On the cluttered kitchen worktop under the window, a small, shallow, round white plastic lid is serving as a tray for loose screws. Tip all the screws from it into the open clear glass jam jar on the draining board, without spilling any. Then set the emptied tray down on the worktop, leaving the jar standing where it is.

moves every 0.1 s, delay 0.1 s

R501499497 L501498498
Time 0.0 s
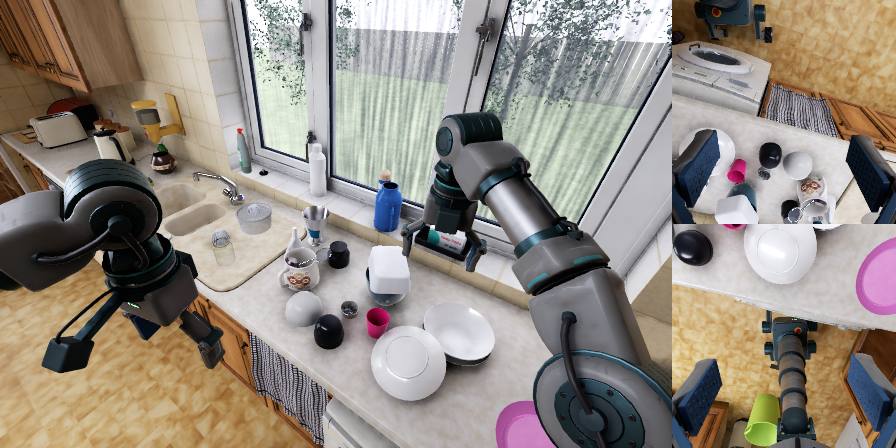C535 R545590352500600499593500463096e560567280 L450589310500600499407500537096e392558261

B500503498
B500510494
B501519489
B501529483
B502538477
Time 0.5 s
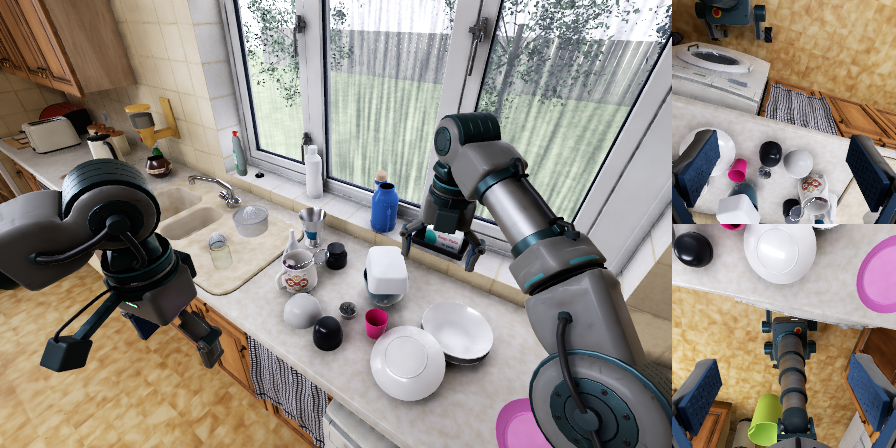C535 R544590353499600500593501463096e555567282 L449588311499600500407499537096e387558263

B502546473
B503552469
B503558465
B504562462
B504565460
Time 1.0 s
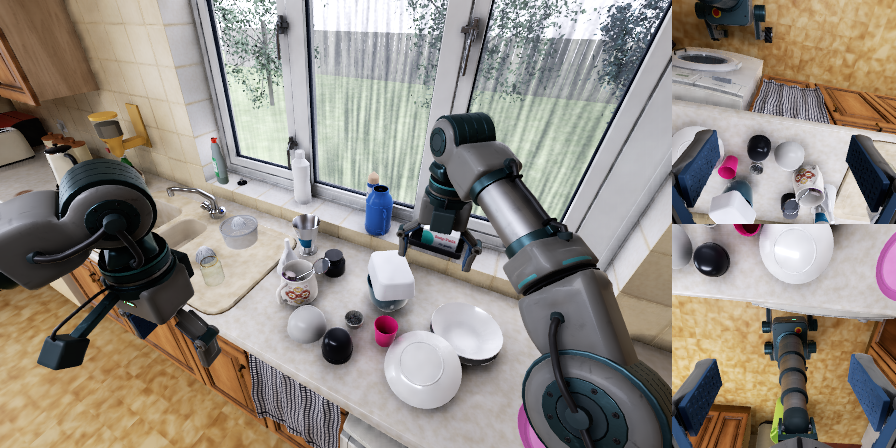C535 R543590353500600499593500463096e557568281 L449589311500600499407500537096e389559263

B505567459
L501499499 B505568459
B504567459
B504565461
B504561463
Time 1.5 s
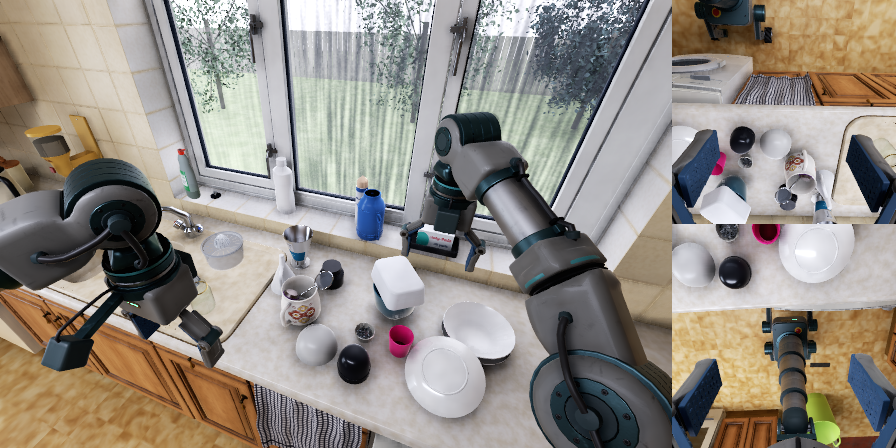C535 R545590352500600499593500463096e559567280 L450589310500600499407500537096e392558262

B503556466
B502550470
B502543474
B502535479
B501526484
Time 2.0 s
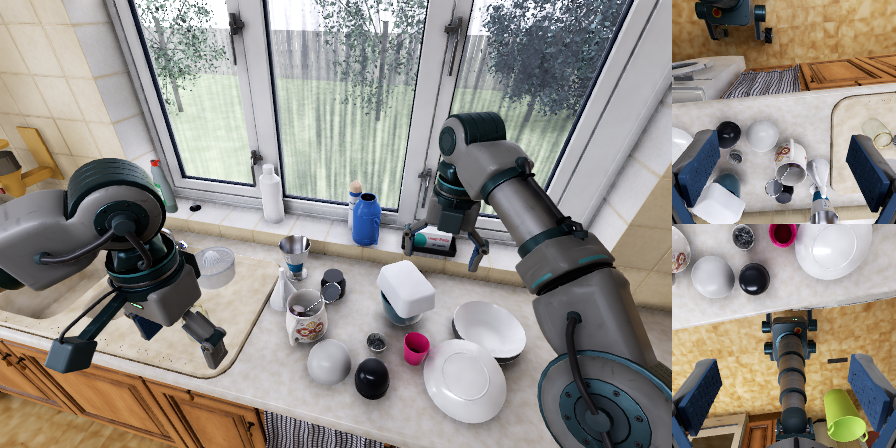C535 R547589352500600499593499463096e563566278 L452589309500600499407501537096e395557260

B501517490
hold
hold
hold
R503500494
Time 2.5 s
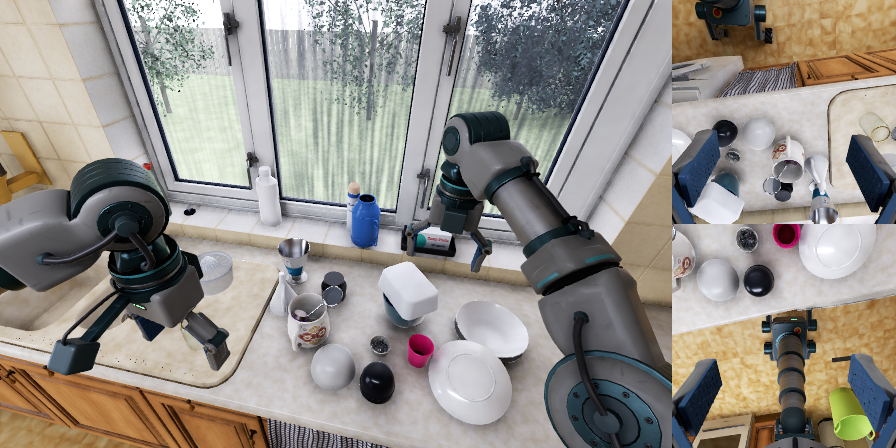C535 R547589352500600499593500463096e563566278 L452589309500600499407500537096e395557260

hold
hold
hold
hold
hold
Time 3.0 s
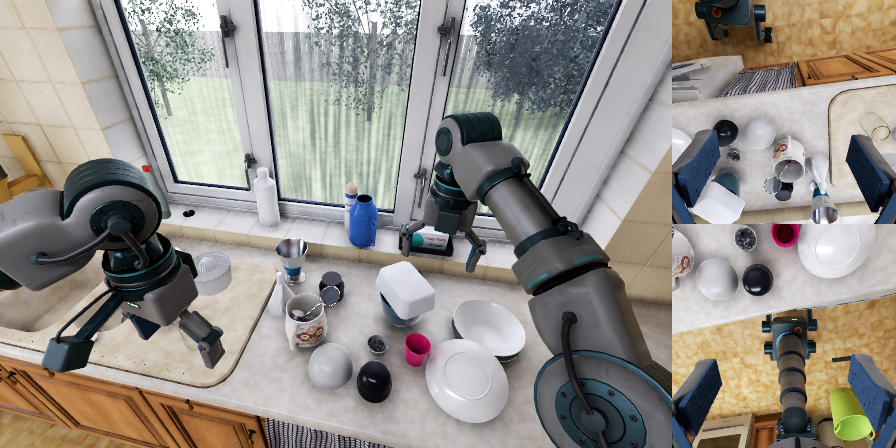C535 R545590352500600499593500463096e560567280 L450589310500600499407500537096e391558261

hold
R502499497 L493505499499500498478
L483513501499500496500
L473524505498499493500
R499499497 L468533509497498490500e464550510
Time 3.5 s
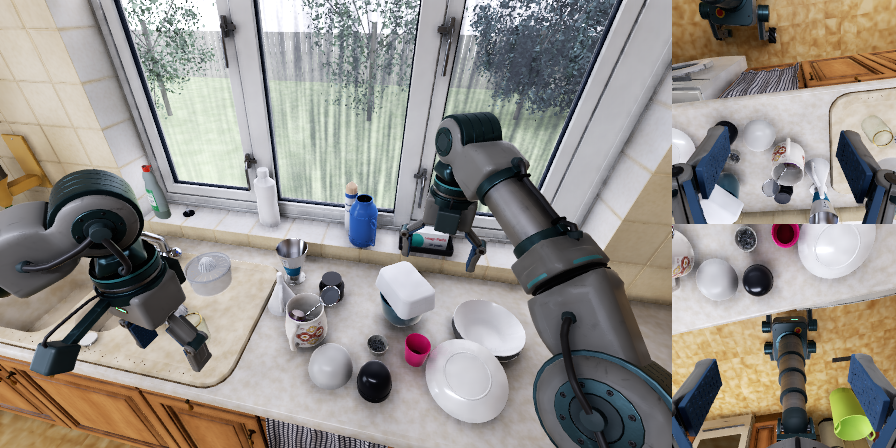C535 R545590352500600499593500463096e559567280 L442595312507600497407507536074e382568264

L470540513496497489500e466556512
L477542515496495489500e473555512
L489544519497493490500e482544509
L500544521497491491500e490529506
L512542522497489492500e495517508
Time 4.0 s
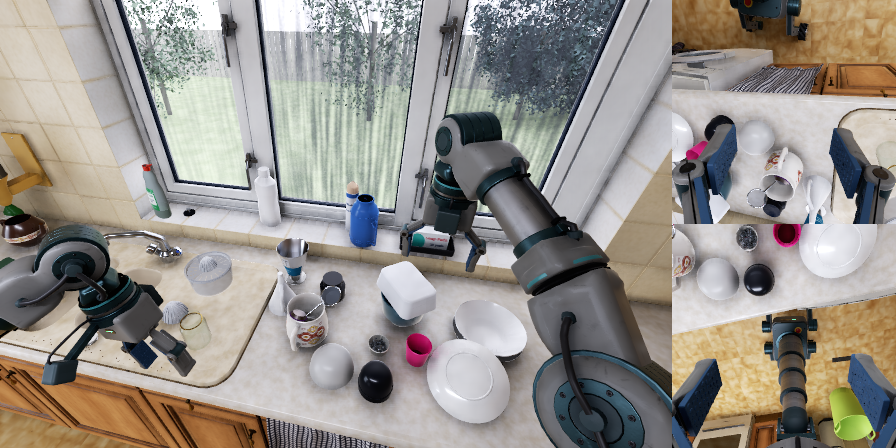C535 R545590352500600499593499463096e561567279 L434620321529595492408530525074e371593268

L523539522498488493500
L531534523499487495500
L535529523499486496500
L535523519499488498500
L533518516499490499500
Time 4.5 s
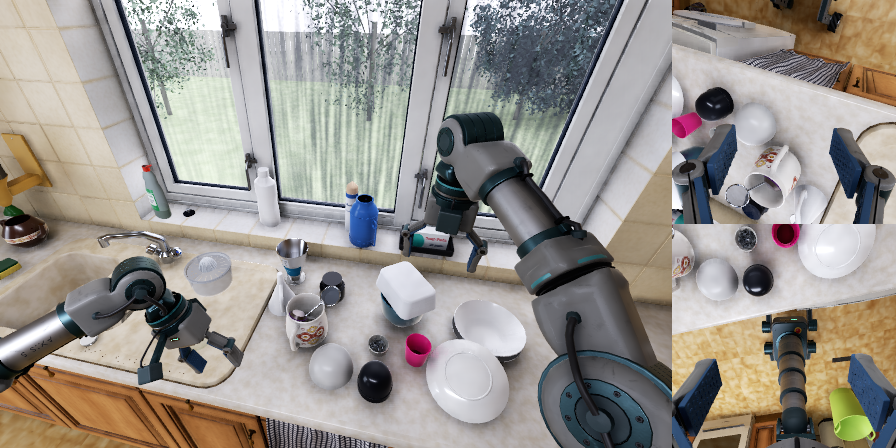C535 R545590352500600499593500463096e561566279 L449638334538592495408538503074e371604283

L532516515500490499500e513567551
L532514515500490499500e526578554
L535513515500490500500
L540513515500489501500
L546514516500489502500
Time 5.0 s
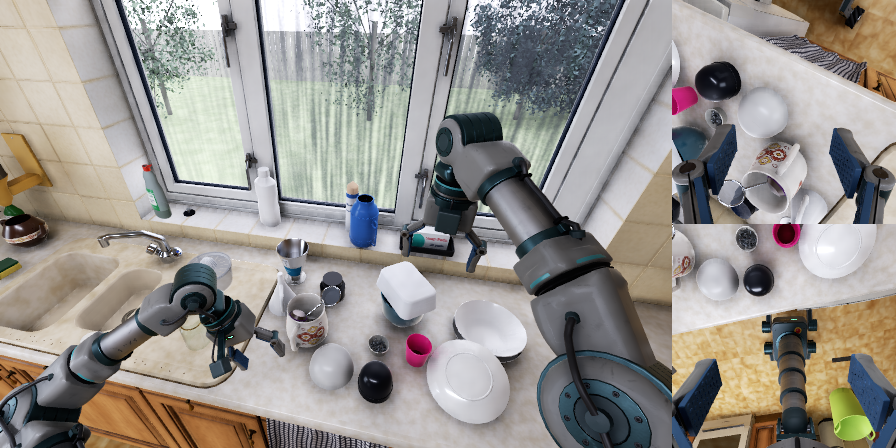C535 R545590352500600499593500463096e561566279 L468648342538592501409538485074e386636310

L549514517500489503500
L549514517501489503500e541511532
L549514516501489503500e540503528
L548513516501489504500e540499526
L547513517502489505500e544499524
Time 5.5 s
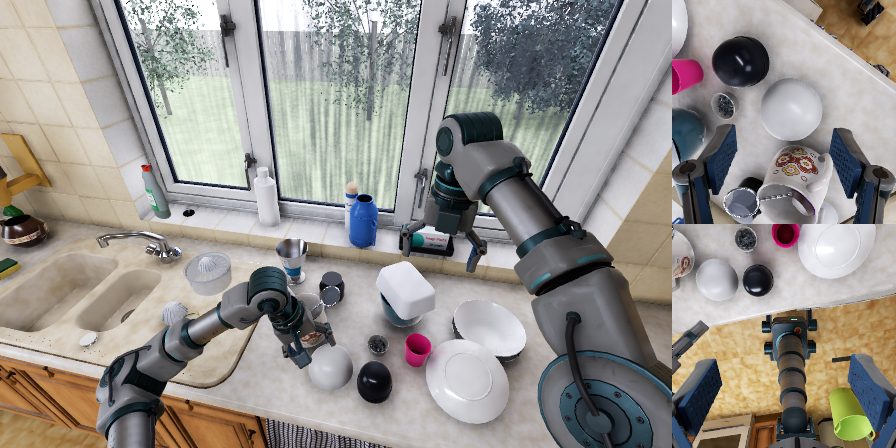C535 R545590352500600499593500463096e560566279 L494656352530595508411531467074e411643329

L547514518503490506500e545495522
L547516517503491506500e546493519
L546516518504491507500
L545518518504492508500e551491513
L544520519505493510500e552487510
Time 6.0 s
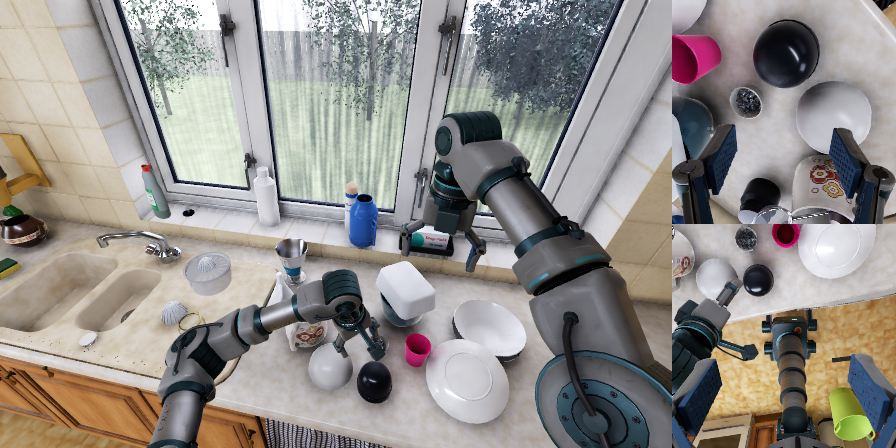C535 R544590352500600499593500463096e559566279 L519665362514598517414521454074e438639339

L539524520507494512500
L534529520508496514500
L524530518507498514500
L513527515506499513500
L503521511505500510500
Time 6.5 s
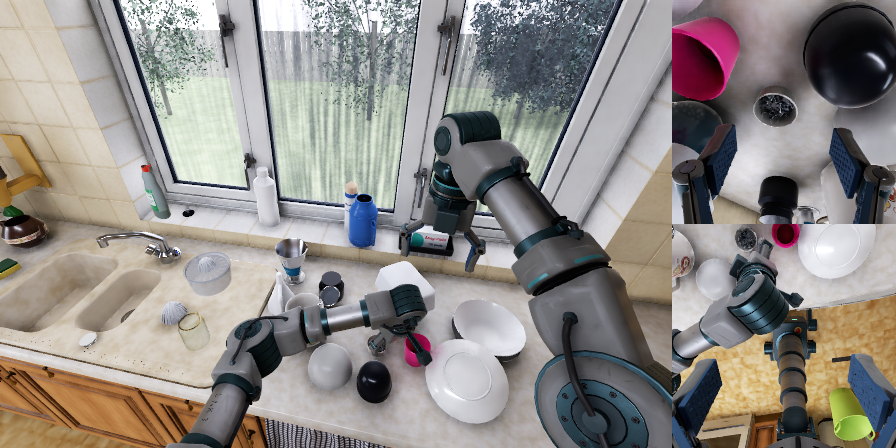C535 R544590351500600499593500463096e558566279 L535680373488595528414504450074e464636339

L497515507504500507500
L496509504503500504500
hold
hold
hold
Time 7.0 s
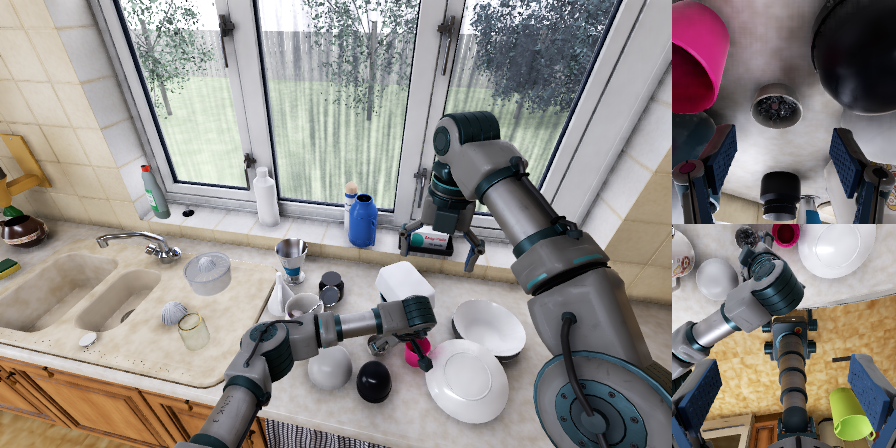C535 R544590351500600499593500463096e558566279 L534685375481593532414500450074e467637338

hold
hold
L499498498
hold
L500498498
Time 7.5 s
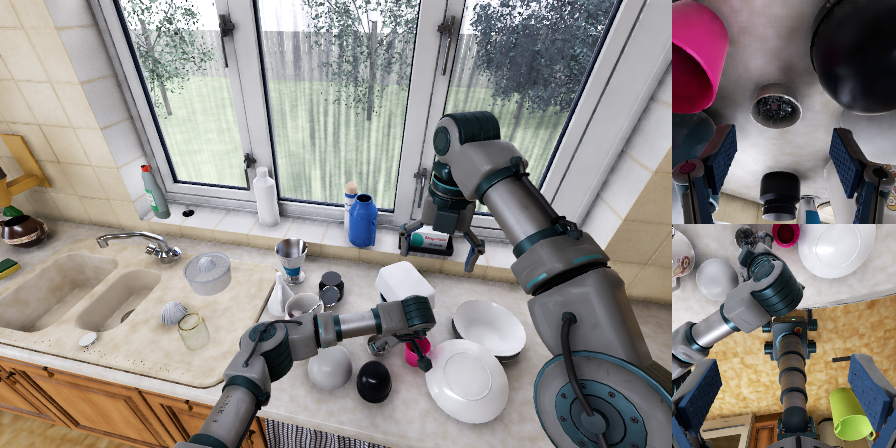C535 R544590352500600499593500463096e558566279 L534685375481593532414500450074e466637338

hold
hold
L499505504501500501500
L497513510
L495519514501500501500
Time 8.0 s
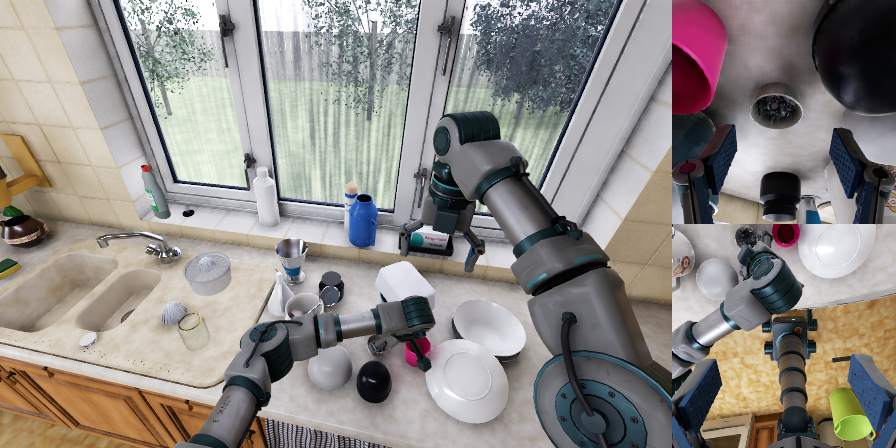C535 R544590352500600499593500463096e558566279 L533688377481592533414500450074e467638338

L495522515502500501500
L496525513503500501500
L497525511503501501500
L498519507
L498512503
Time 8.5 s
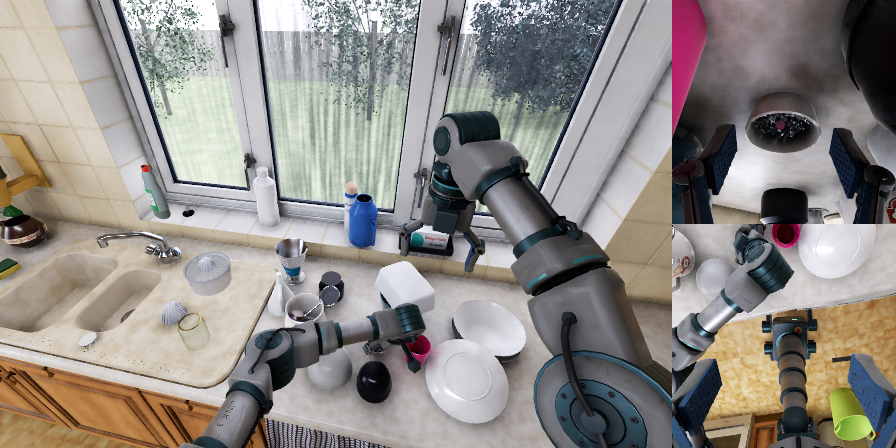C535 R544590351500600499593500463096e558566279 L531701385479591536413499450074e468643336

L499504501501500500500
hold
hold
L500498499500500500478
hold
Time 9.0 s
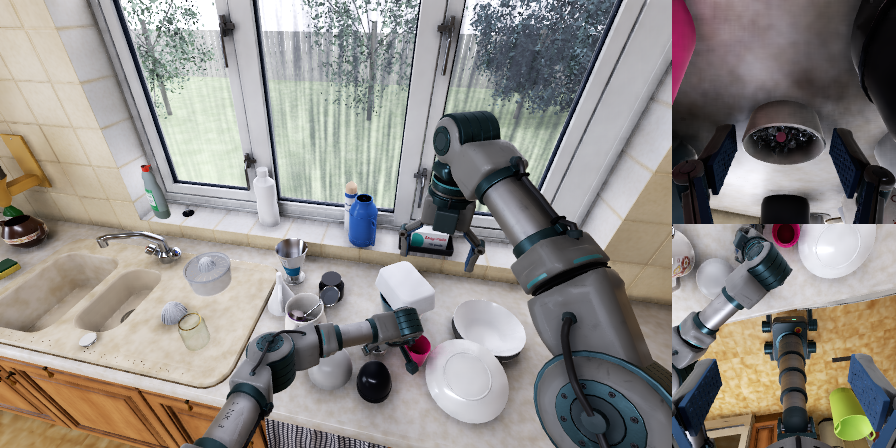C535 R544590351500600499593500463096e558566279 L531702385479591536413500450073e468643336

hold
hold
hold
hold
hold
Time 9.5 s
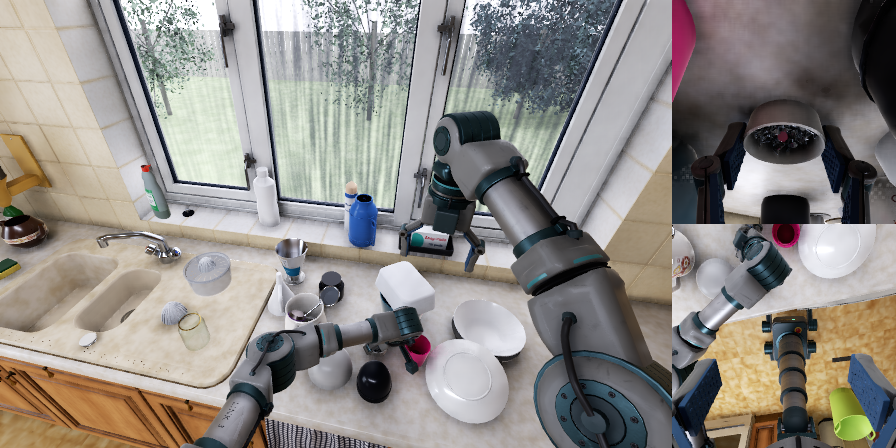C535 R544590351500600499593500463096e558566279 L531702385479591536413500450058e468643336

L501498498500500500490
hold
hold
hold
hold
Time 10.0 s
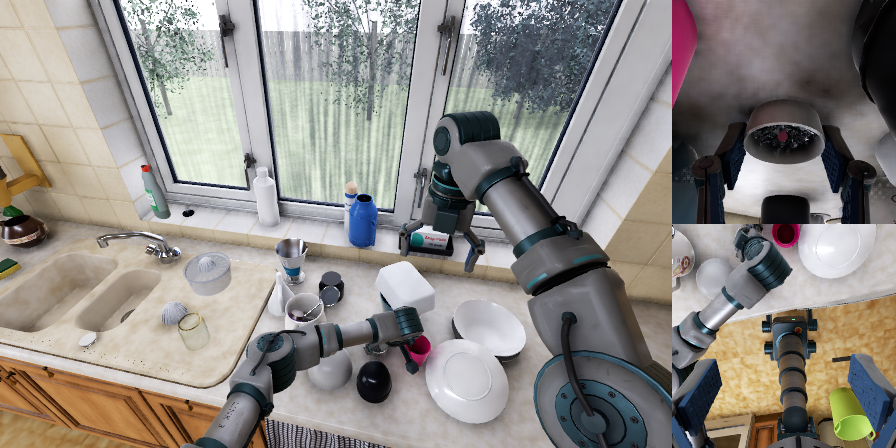C535 R544590351500600499593500463096e558566279 L531702385479591536413500450058e468643336

hold
L500490497
L501481496
L500470494
L498463492
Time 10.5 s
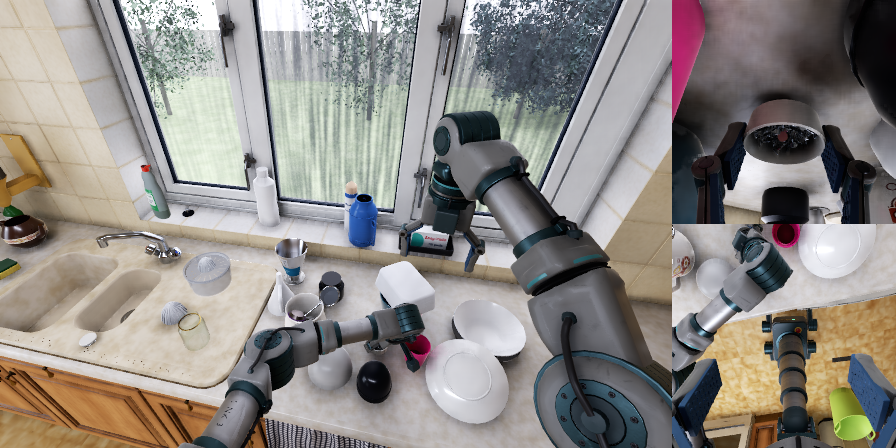C535 R544590351500600499593500463096e558566278 L531695384479591536413500450058e467640337

L492458490500496501500
L486457490500491501500
L480460490500487500500
L473466491500483500500e485477505
L466471491499481501500e480468505
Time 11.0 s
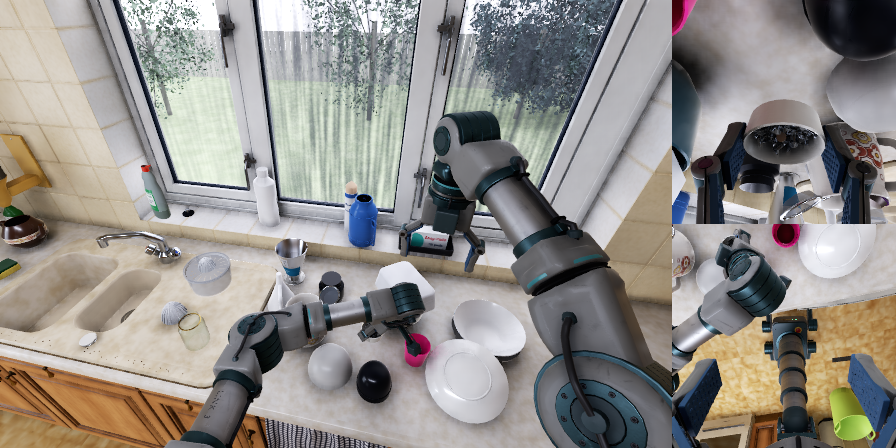C535 R544590352500600499593500463096e558566279 L522675380473591533424501435059e459630340

L460474492499480501500e476465504
L455478494499480500500e469466502
L451482495499481500500e467468499
L449486496499483501500e466469496
L448489497499484500500e465469493
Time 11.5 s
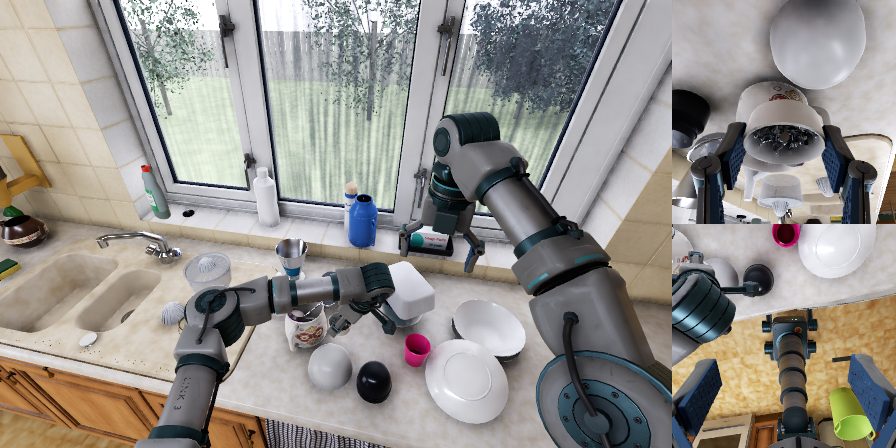C535 R544590352500600499593500463096e559566279 L497665377463591521450500413059e441612340

L448491498499485498500e462478491
L448492500498486496500e458490489
L448495501498488496500
L448497502498490496500
L448498503498491495500
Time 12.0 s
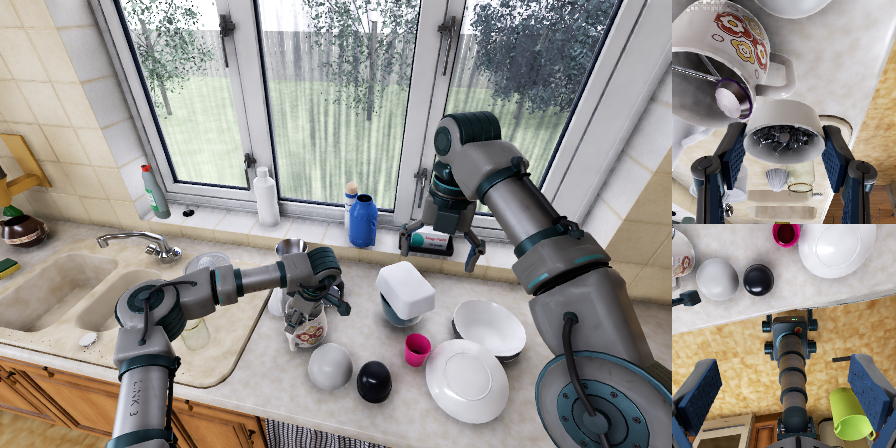C535 R544590352500600499593500463096e559566279 L469663378466594510472500404059e417606334

L449499504498491493500
L450500505499491492500
L450501506499491492500
L451502508499491491500
L451504510499491490500
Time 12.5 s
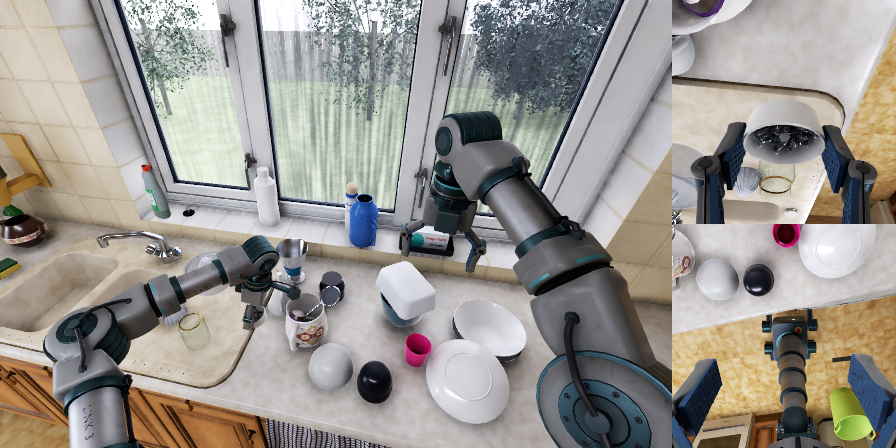C535 R545590352500600499593500463096e560566278 L442664382481598502489500401059e397611322

L452505513499491488500
L455506514500491486500
L464504513501492487500
L474503510501493491500
L488500505501496495500
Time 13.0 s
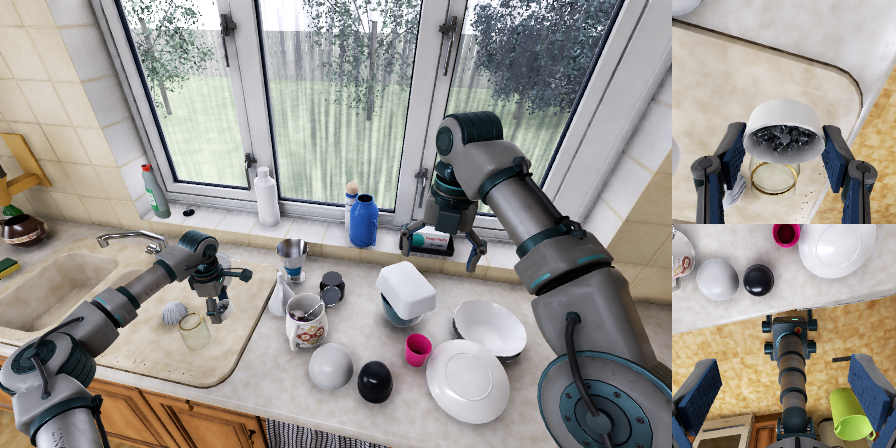C535 R545590352500600499593500463096e561566278 L420668390504600500504499400059e389616315

L498499500
hold
hold
hold
hold
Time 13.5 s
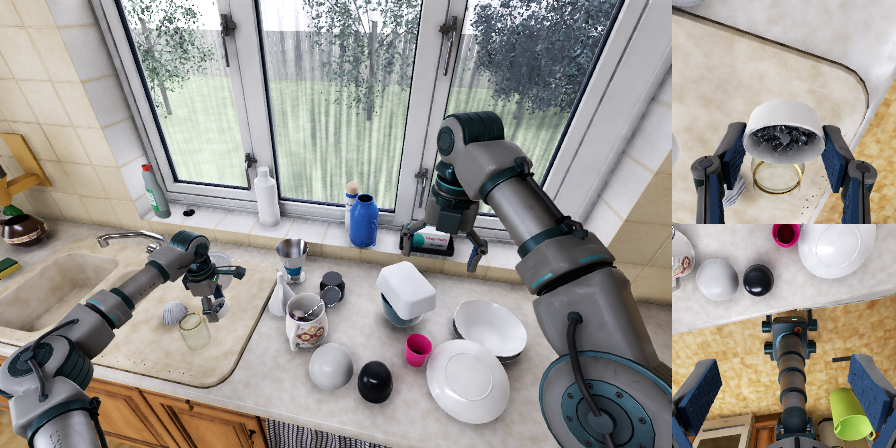C535 R545590351500600499593500463096e561566278 L419668390505600500505500400058e388616314

hold
L496498500500499498500
L490497501501498496500
L484497501501498493500
L481498500501497491500
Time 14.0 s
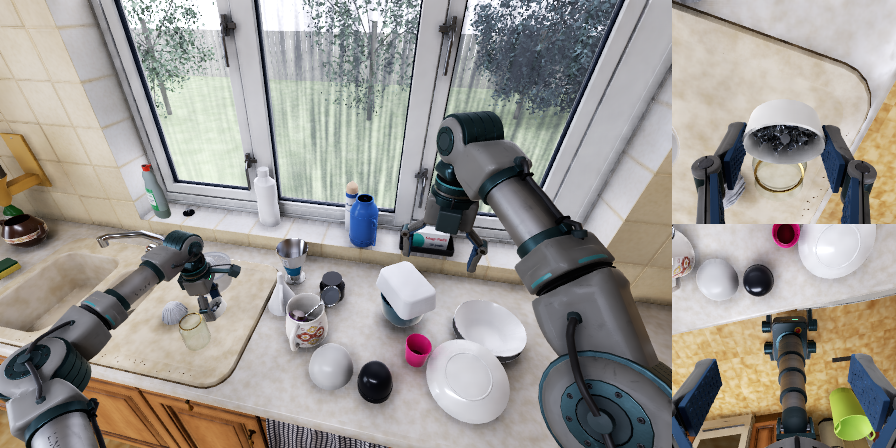C535 R545590351500600499593500463096e560566278 L415668391511599501507500400058e387616313

L480498499501496489500
L481498499502495488500
L486498499502495487500
L491498499503495486500
L494498498503495485500
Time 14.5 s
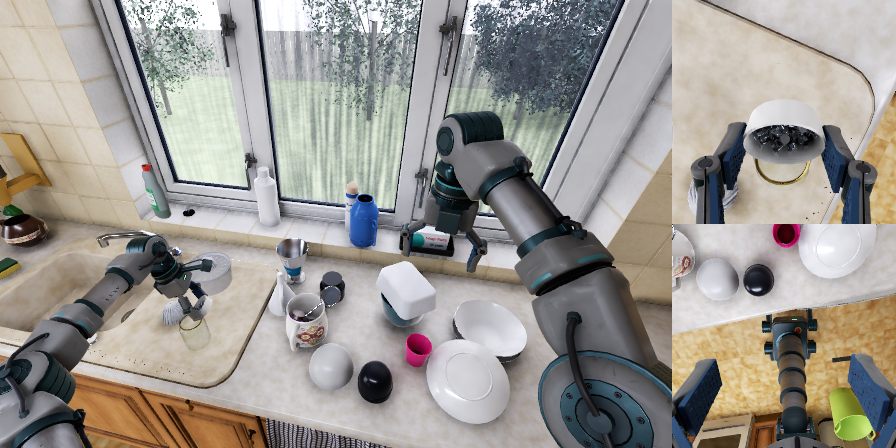C535 R545590352500600499593500463096e561566278 L406668392534594506516500401059e383619308

L495498498503494485500
L496499499503494485500
L497499499504495486500
L498498498503497492500
L500497498501499497500
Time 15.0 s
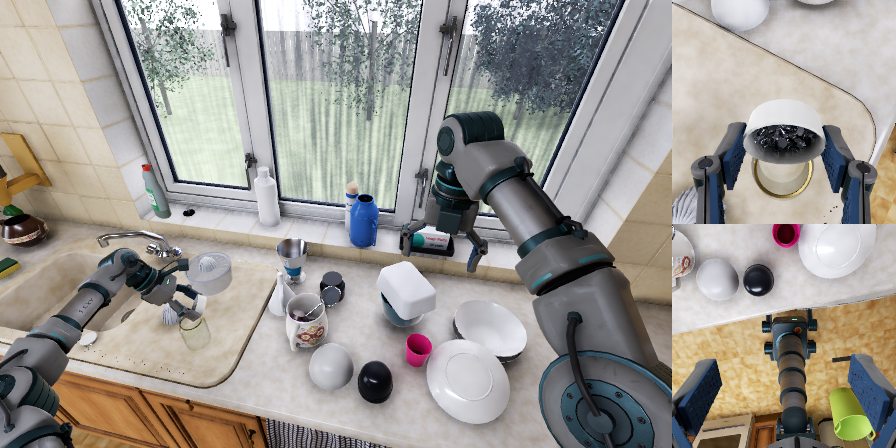C535 R545590352500600499593500463096e561566278 L404669392555582515525500403058e379621303

hold
hold
hold
hold
hold
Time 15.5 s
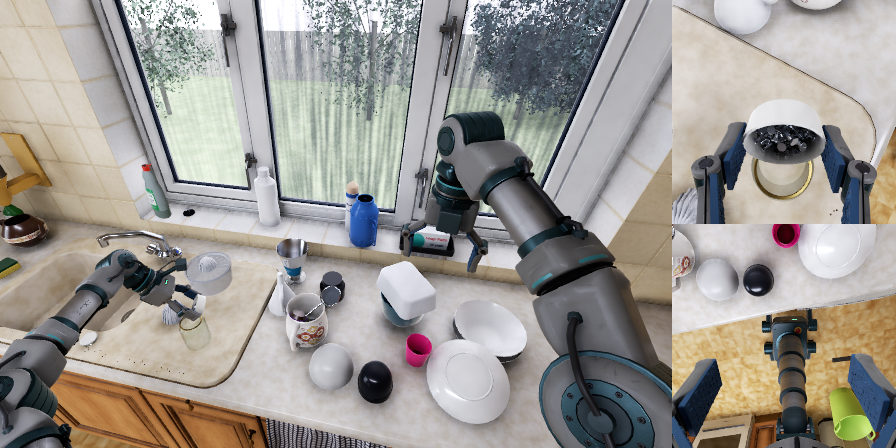C535 R545590352500600499593500463096e561566278 L404669392556582515525500403058e379621303

L502498497
hold
hold
hold
L499498498502497494500
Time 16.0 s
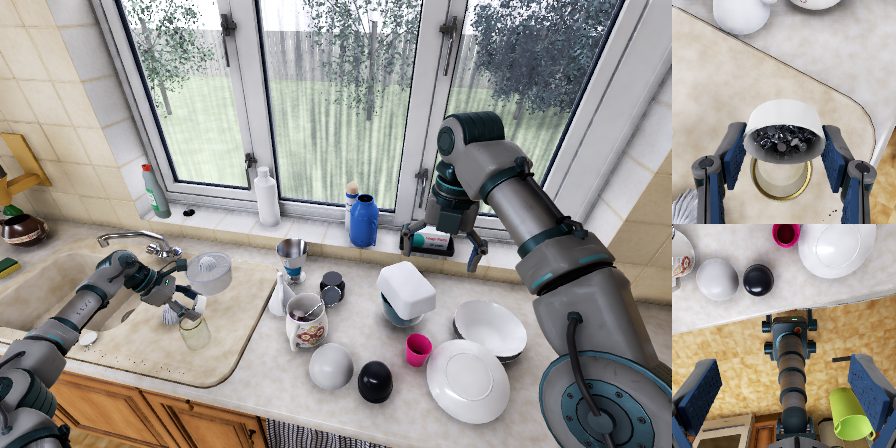C535 R545590352500600499593500463096e561566278 L404669392556582515525500403058e379621303

L498499498504495488500
L497499498504495485500
L498499498504495486500
L497499498505494487500
L497499497505495488500
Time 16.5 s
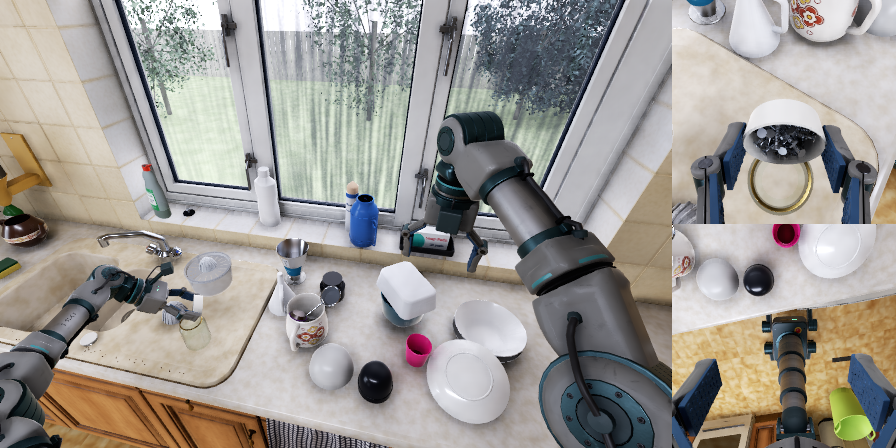C535 R545590352500600499593500463096e561566278 L403669392572564526535500406058e376622298

L497499497505496488500
L498499497505496489500
L498499498505495489500
L499499498505495489500
L498499497505496489500
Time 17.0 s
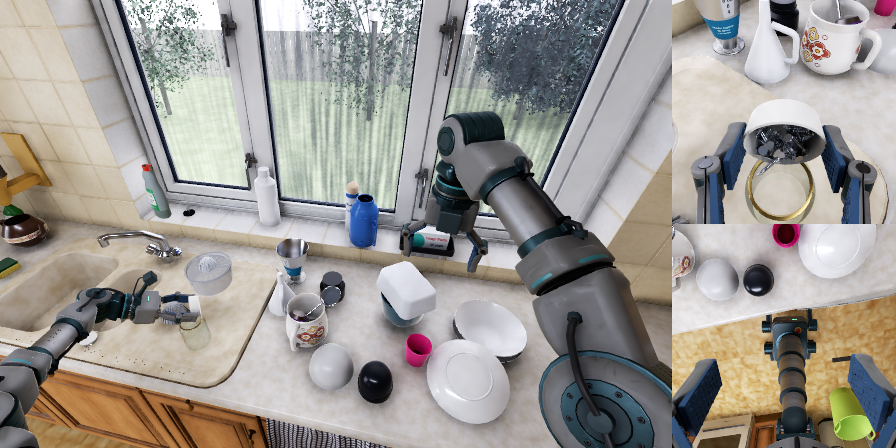C535 R545590352500600499593500463096e561566278 L402670391581544538543500410058e374623294

L498500497505496489500
L498500497506496490500
L499500497506495490500
L499500497506495490500
L498500497506496490500
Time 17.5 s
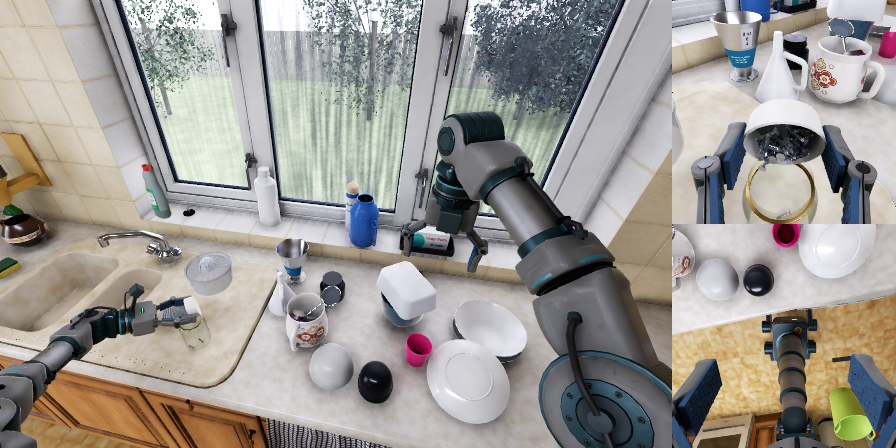C535 R545590352500600499593500463096e561566279 L400671391584523549550500414058e374624293

L498499496506496489500
L498499496507496489500
L498499496508495489500
L498499496508495489500
L498500496508495488500
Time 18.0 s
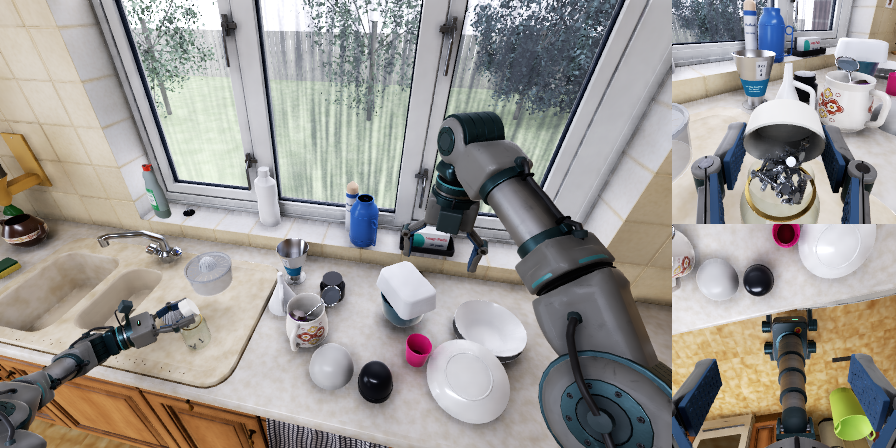C535 R545590352500600499593500463096e561566279 L398672390582498558558500418058e375627295

L498500496508495488500
L499499497506497493500
L500498498
L501498498500500500500
hold
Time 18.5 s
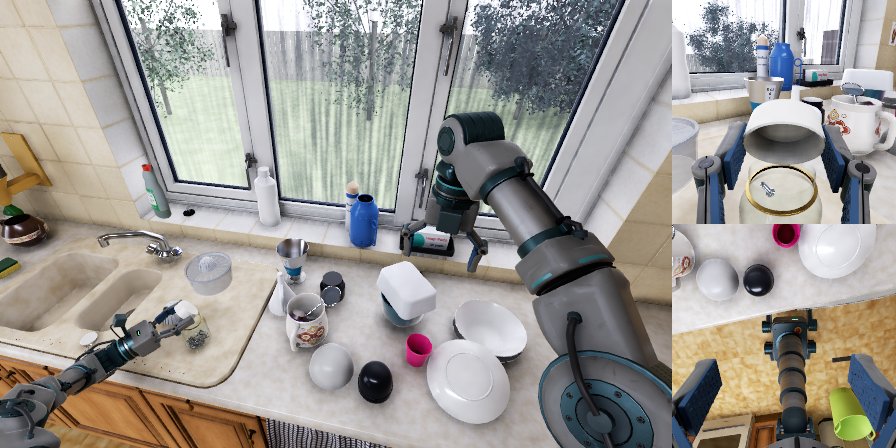C535 R545590352500600499593500463096e561566279 L397673389578485561561500421058e376629297

L501497498
hold
hold
L502495499498503503500
L503491499495507508500
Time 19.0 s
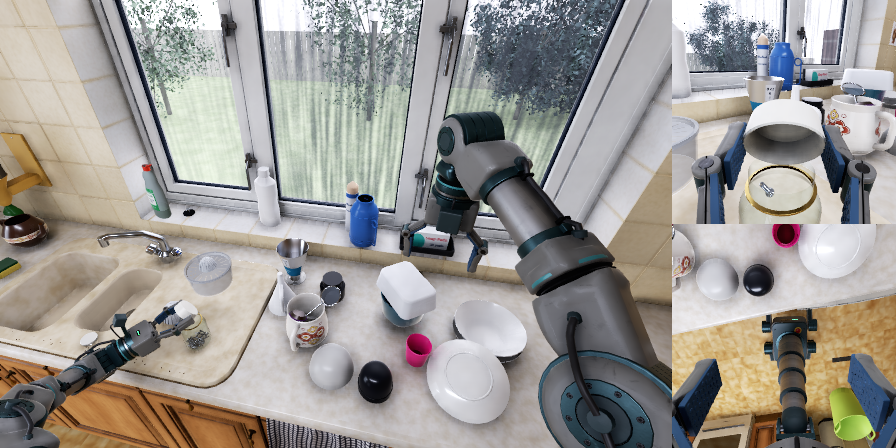C535 R545590352500600499593500463096e561566279 L398672389579487560560500420058e376629296

L503488500491511513500
L503486500489514518500
L503487500489515521500
L504490500490515521500
L505493500492515522500
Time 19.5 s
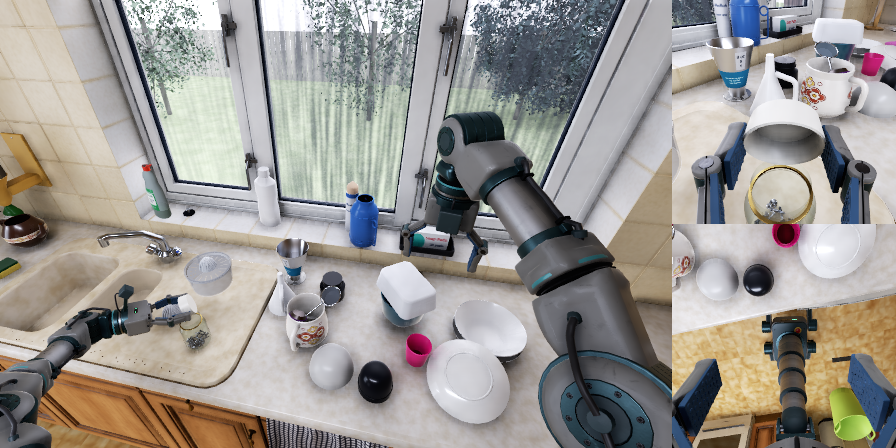C535 R545590352500600499593500463096e561566279 L399667390590524537538500408058e377626299

L506494499493515522500e516494526
Re495505504 L505496499494513519500
L505497498496511516500
L504498497498506509500
L502497497499502503500
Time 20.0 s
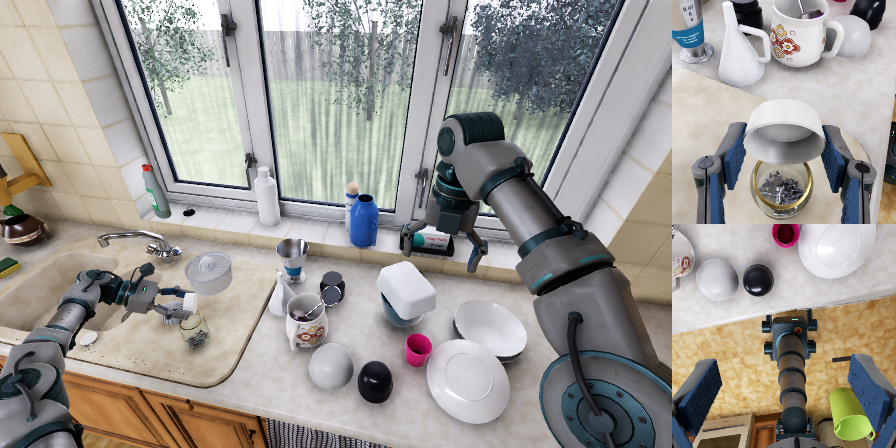C535 R545590352500600499593500463096e561566278 L400666391583554515518500402058e382623307

L501498497
hold
hold
hold
hold
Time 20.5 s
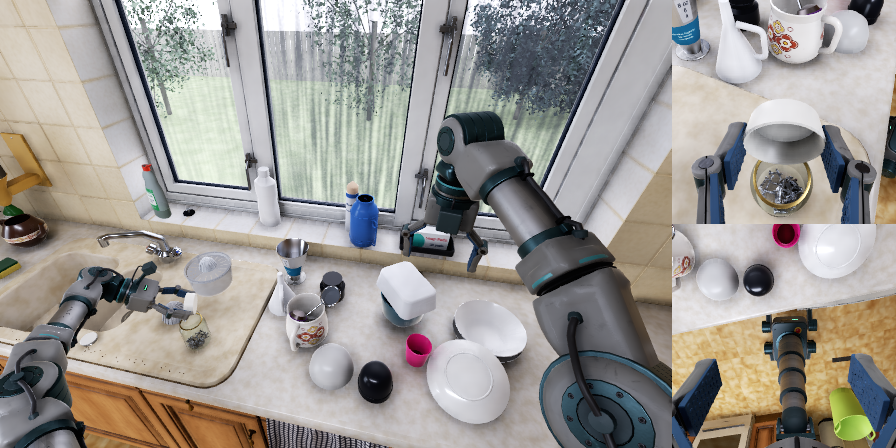C535 R545590352500600499593500463096e561566278 L400666391583554515518499402058e382623307

L502498497
hold
hold
L496497496500496502500
L490497495500492503500
